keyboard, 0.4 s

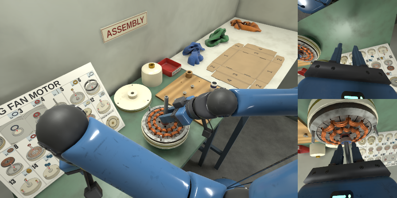R 47 491 405, -60 69 39, -55 -1 -83, 28. L -151 442 193, -4 99 14, -96 0 -27, 34. Base. Camera 618, -2 71 71, 100 3 0

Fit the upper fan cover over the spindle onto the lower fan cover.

R> d38 r30 s25 z31
